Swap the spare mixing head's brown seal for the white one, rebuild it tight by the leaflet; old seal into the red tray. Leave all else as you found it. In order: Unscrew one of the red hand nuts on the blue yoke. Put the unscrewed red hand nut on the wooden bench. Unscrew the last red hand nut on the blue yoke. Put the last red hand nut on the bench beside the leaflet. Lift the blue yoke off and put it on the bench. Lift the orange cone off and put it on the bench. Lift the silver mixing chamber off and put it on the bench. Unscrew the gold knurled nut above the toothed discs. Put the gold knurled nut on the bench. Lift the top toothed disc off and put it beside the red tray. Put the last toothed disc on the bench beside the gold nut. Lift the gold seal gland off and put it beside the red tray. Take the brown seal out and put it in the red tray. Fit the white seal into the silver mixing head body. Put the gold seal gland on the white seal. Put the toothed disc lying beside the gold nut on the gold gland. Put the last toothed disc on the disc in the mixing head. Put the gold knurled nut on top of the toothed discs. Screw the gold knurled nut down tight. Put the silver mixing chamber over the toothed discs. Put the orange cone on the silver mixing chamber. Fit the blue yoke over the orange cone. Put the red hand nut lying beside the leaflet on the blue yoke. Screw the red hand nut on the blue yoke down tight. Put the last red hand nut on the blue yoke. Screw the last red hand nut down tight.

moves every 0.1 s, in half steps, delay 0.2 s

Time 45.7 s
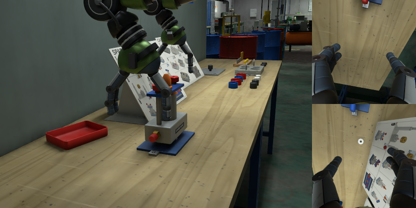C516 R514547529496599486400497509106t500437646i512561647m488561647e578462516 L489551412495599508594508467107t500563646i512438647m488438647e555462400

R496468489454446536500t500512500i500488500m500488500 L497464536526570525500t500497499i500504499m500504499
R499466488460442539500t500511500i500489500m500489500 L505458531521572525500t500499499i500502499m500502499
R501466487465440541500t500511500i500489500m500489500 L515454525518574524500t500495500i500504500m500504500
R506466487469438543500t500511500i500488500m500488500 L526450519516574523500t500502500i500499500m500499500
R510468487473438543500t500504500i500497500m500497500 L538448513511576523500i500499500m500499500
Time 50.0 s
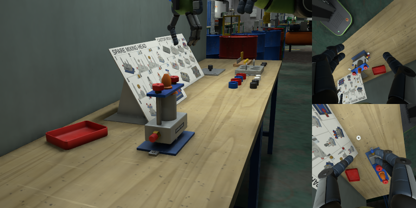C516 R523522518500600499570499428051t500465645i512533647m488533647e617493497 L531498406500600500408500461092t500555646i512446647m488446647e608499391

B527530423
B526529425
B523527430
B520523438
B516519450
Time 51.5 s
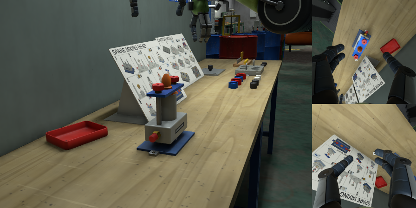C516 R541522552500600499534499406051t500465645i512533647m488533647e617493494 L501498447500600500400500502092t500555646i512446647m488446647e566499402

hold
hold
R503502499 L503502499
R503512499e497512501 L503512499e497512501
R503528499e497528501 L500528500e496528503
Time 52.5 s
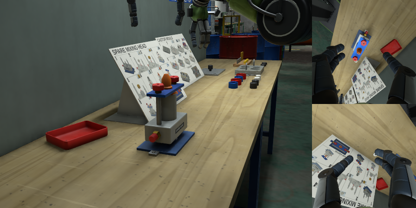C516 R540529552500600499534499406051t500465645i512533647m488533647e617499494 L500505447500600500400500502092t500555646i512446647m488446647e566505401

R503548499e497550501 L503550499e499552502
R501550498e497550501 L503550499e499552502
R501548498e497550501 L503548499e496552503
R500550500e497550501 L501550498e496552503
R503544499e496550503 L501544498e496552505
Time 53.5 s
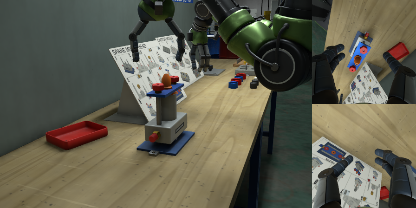C516 R540550552500600499534499406051t500465645i512533647m488533647e617521494 L501526447500600500400500502092t500555646i512446647m488446647e565527402

hold
hold
L514522513500506500500
L525546527500512500500
L539572540500518500500
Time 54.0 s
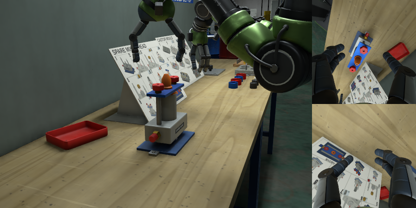C516 R540550552500600499534499406051t500465645i512533647m488533647e617521494 L501526447500600500400500502092t500555646i512446647m488446647e565527402

L541580544502520501500
L540576543502520501500
L536566537502518501500
L527548528502512501500
L518534517500508500500
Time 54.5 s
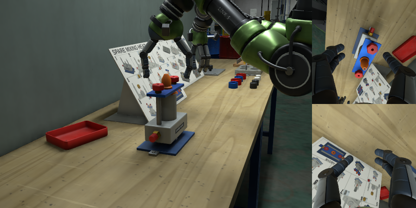C516 R540550552500600499534499406051t500465645i512533647m488533647e617521494 L507540455500600500401500514092t500555646i512446647m488446647e572528395

L509518509
hold
hold
L503498499
hold
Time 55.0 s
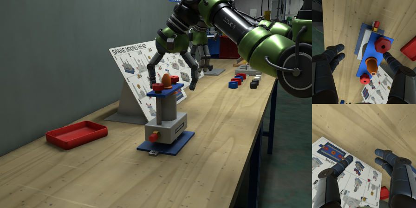C516 R540550552500600499534499406051t500465645i512533647m488533647e617521494 L511547459500600499402500520092t500555646i512446647m488446647e575528393

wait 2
L505498489
L507498479502500501500
L500498467
L488498459
L490500451
L500498447t500496500
L520500452
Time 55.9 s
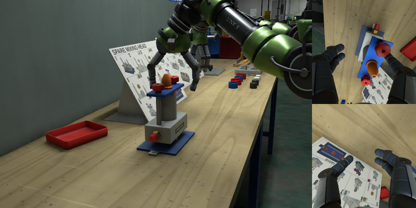C516 R540550552500600499534499406051t500465645i512533647m488533647e617521494 L511547455500600501402500521095t500559645i512446647m488446647e577528390

L537498464t500492501
L546500486t500491501
L548498511t500490501
L539500536t500490501
L526498552501504498500
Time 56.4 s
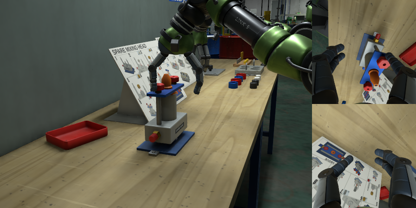C516 R540550552500600500534499406051t500465645i512533647m488533647e617521494 L513547446499600500402499519097t500560645i512446647m488446647e583527383

L504500557
L485500551t500504500
L468500531t500507500
L458500509t500509500
L457498484t500510499
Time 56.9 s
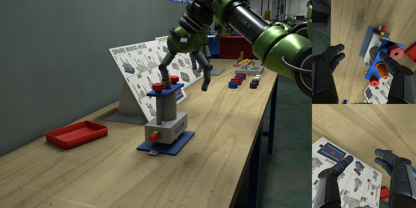C516 R541550553500600499534499406051t500465645i512533647m488533647e617521494 L518546455500600500402500520082t500546646i512446647m488446647e579527387

L463498465t500510499
L478498448t500509499
L497498441t500503499
L519498449
L536500466t500496500
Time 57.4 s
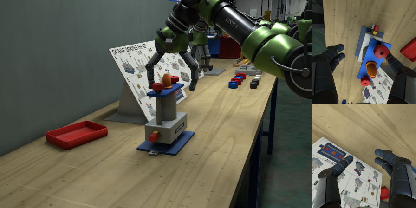C516 R540550553500600499534499406051t500465645i512533647m488533647e617521494 L510546454501600500402500521097t500560645i512446647m488446647e577527390

L544500490t500495501
L545500512t500493501
L537498535t500491502
L526498552t500490502
L508498563t500493501
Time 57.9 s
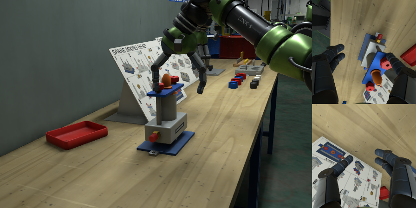C516 R540550552500600500534500406051t500465645i512533647m488533647e617521494 L515546446500600500402500519099t500562644i512446647m488446647e583527383

L486500562t500501500
L466502539t500506500
L457502513t500509499
L457500484t500509499
L465498462t500509499
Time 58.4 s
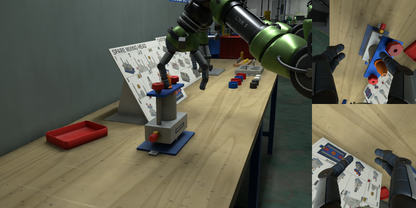C516 R541550553500600499533499406051t500465645i512533647m488533647e617521494 L516546457500600500402500520085t500548646i512446647m488446647e578527389

L480498449t500507499
L499498445
L519498454t500498500
L535498468t500495501
L544498490t500493501
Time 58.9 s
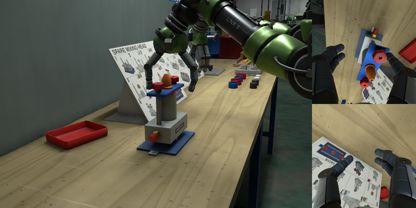C516 R540550552500600499534499406051t500465645i512533647m488533647e617521494 L510546451501600501402500521098t500562644i512446647m488446647e579527388

L546498510t500492502
L539498534t500490502
L528498553t500490502
L508498563t500494501
L486500559t500501500
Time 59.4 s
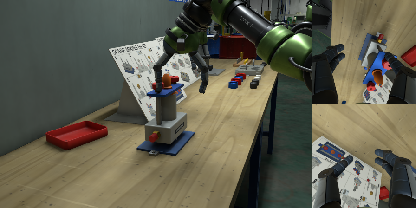C516 R540550551500600500534500406051t500465645i512533647m488533647e617521494 L517546446500600500401500517093t500557645i512446647m488446647e582527383

L465500537t500506499
L458502514t500508499
L468500498t500508499
Lt500509499
hold
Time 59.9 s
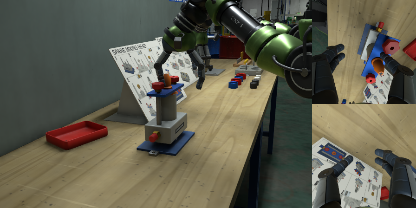C516 R541551553500600499534499406051t500465645i512533647m488533647e617521494 L514546458500600500402500520086t500549646i512446647m488446647e577528390

Lt500505499
hold
hold
L491498482t500499500
L484498468
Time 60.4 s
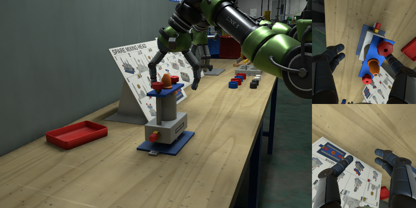C516 R540550552500600499534499406051t500465645i512533647m488533647e617521494 L512546457500600500402500521095t500559645i512446647m488446647e576528391

L486498454t500498501
L500498447t500496501
L519498454t500495501
L536498466t500493501
L545500488t500491501
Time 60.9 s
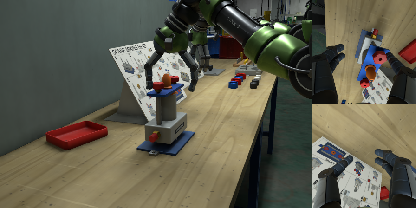C516 R540550552500600499534499406051t500465645i512533647m488533647e617521494 L510546450500600501402500521098t500561645i512446647m488446647e579527388

L548500511t500490501
L541498535t500489501
L528498553t500491501
L505498560
L484500552t500503500
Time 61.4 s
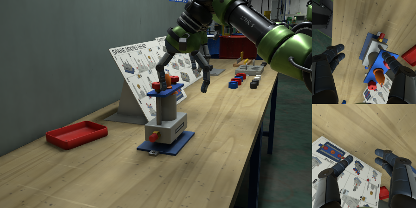C516 R540550551500600500534500406051t500465645i512533647m488533647e617521494 L518546448500600500402500518086t500549646i512446647m488446647e582527383

L468500531t500507500
L458500509t500509500
L459498483t500509500
L466498464t500510499
L481498447t500509499
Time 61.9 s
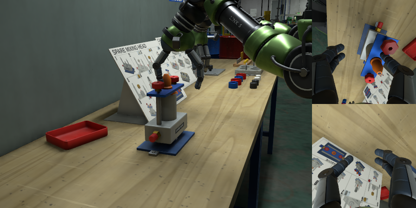C516 R541550553500600499534499406051t500465645i512533647m488533647e617521494 L513546458500600500402500521085t500549646i512446647m488446647e577528390

L498500444t500503499
L519500454t500499500
L534500470t500496500
L544498492t500496501
L545498512t500494501
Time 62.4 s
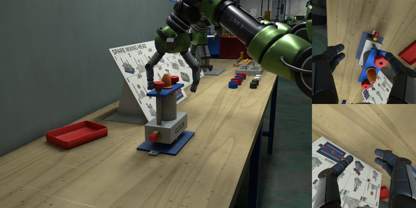C516 R540550552500600500534499406051t500465645i512533647m488533647e617521494 L511546448500600501402500520098t500561645i512446647m488446647e580527387

L538500533t500494501
L525500551t500495501
L503500559
L483500551t500504500
L466500530t500506499
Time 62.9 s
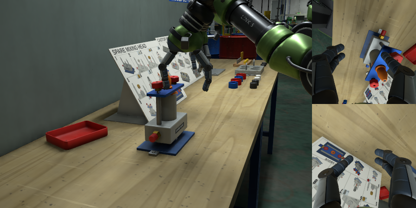C516 R541550552500600500534500406051t500465645i512533647m488533647e617521494 L519546451500600500402500519086t500549646i512446647m488446647e581527384

L456498508t500508499
L459498483t500506499
L468498465t500504499
L484498453
L501496450t500498500
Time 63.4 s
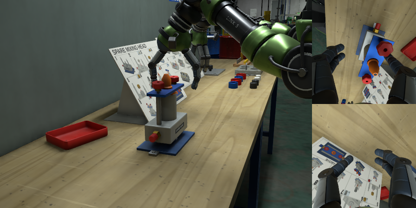C516 R540550553500600499534499406051t500465645i512533647m488533647e617521494 L511546456501600500402501521095t500558645i512446647m488446647e576528391

L520498456t500497500
L534498470t500495501
L544498492t500494501
L545498512t500494501
L538498533t500495501
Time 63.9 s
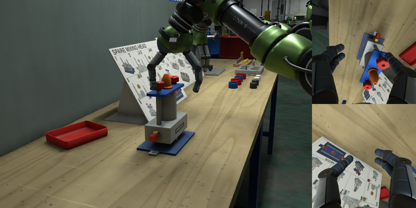C516 R540550552500600499534499406051t500465645i512533647m488533647e617521494 L513546447500600500402500520096t500559645i512446647m488446647e581527385

L525498551t500498500
L502498556t500502500
L484500548t500504500
L467500529t500507500
L459500507t500508499
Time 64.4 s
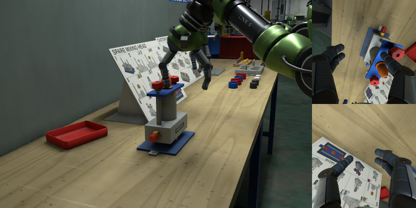C516 R541550552500600499534499406051t500465645i512533647m488533647e617521494 L518545454500600500402500520085t500548646i512446647m488446647e580527385

L459498483t500507499
L467498467t500505499
L480498471
hold
Lt500497501
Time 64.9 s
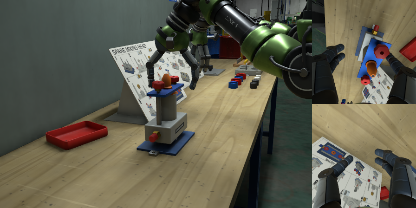C516 R540550552500600499534499406051t500465645i512533647m488533647e617521494 L510545454501600500402500521097t500560645i512446647m488446647e577528390

L501500498t500496501
hold
Lt500495501
hold
L500498500t500498500i500503500m500503500
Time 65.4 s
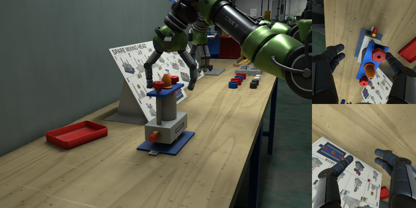C516 R540550552500600499534499406051t500465645i512533647m488533647e617521494 L509545453500600500402500520095t500558645i512446647m488446647e577527390

L478496505t500499500i500511500m500511500
L456492510t500499500i500511500m500511500
L447492510t500501500i500511500m500511500
L456494508t500501500i500511500m500511500
L476496504500500500500i500512500m500512500
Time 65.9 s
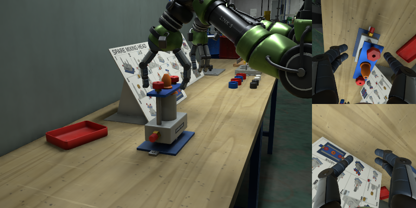C516 R541550552500600499534499406051t500465645i512533647m488533647e617521494 L505545454500600500402500520084t500557645i512455647m488455647e575528392

Lt500496501i500502500m500502500
Lt500481500i500509498m500509498
L504498497500500500500t500493500i500505500m500505500
Lt500490499
Lt500489500
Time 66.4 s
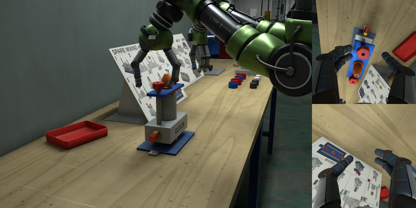C516 R540550552500600499534499406051t500465645i512533647m488533647e617521494 L500544455501600500402501520064t500548646i512467646m488467646e571527396

hold
Lt500488500
Lt500489498i500510498m500510498
Lt500497500i500500499m500500499
Lt500499500i500498500m500498500
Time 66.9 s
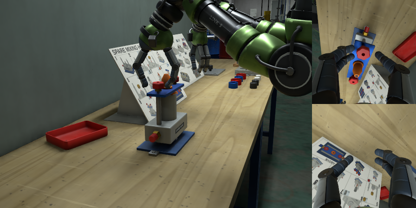C516 R540550552500600499534499406051t500465645i512533647m488533647e617521494 L500544455501600500402501520047t500534646i512470647m488470647e571527396

Lt500497501i500503501m500503501
L501500498t500495500i500504501m500504501
L501502498t500495500
Lt500495500i500505500m500505500
L503502499t500495500i500506500m500506500
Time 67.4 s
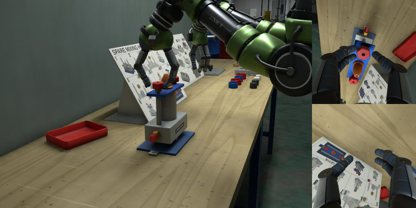C516 R540550552500600499534499406051t500465645i512533647m488533647e617521494 L500544455501600500402501520035t500527646i512476647m488475647e571527396

Lt500495500i500506500m500506500
Lt500495500i500506500m500506500
Lt500497499i500502499m500502499
Lt500493498i500505498m500505498
Lt500489496i500508497m500508497
L500494500t500489496
L501472498t500489496i500510497m500509497
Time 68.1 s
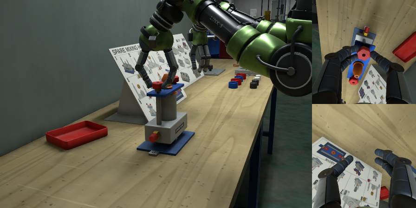C516 R540550552500600499534499406051t500465645i512533647m488533647e617521494 L500545455501600500402501520025t500523646i512480647m488480647e571527396

L499452493500498500500
L489464471500494500500m500510497
L477496445500490500500
L469538424498486499500
L465564415500484500500
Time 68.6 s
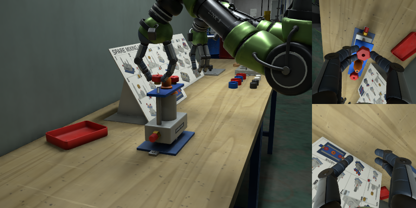C516 R540550552500600499534499406051t500465645i512533647m488533647e617521494 L499539453501600500402501519024t500521645i512480647m488480647e570527398

L466580416500484500500
L469586424499486502500
L478590443499490502500
L485590462499492502500
L493588481
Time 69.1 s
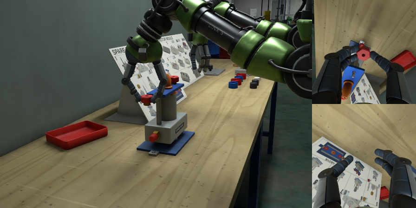C516 R540550552500600499534499406051t500465645i512533647m488533647e617521494 L492552437502600501400502508024t500521645i512481647m488481647e577528392

L500584491
L502582496
L503582499
L503580499
L503574499
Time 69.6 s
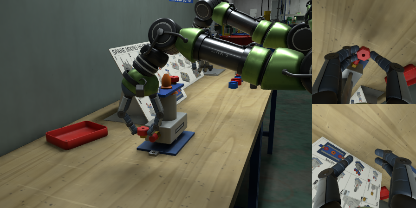C516 R540550552500600499534499406051t500465645i512533647m488533647e617521494 L490571432501600500400501505024t500521645i512481647m488481647e582527389

L501560498
L501544498
hold
L502508501
hold
